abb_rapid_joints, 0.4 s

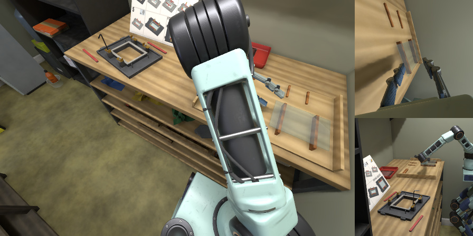R joints -62 46 -36 96 -34 86 42, 453 50 978, 0 -94 -34, 0 -34 94, 60. Torso joints 271. Base. Head 30 58. Camera -21 170 1392, 46 27 -85, 51 -86 0
MoveAbsJ [-62.0,45.7,-36.2,95.6,-33.6,86.1,41.5], vmax, fine, tool0;
g_MoveTo 60.0;
Set_torso [270.8];
Set_base [0.0,0.0,0.0];
Set_head [30.4,58.1];

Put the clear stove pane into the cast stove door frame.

MoveAbsJ [-61.4,46.4,-36.1,96.1,-33.6,85.1,41.8], vmax, fine, tool0;
Set_base [0.1,0.1,0.0];
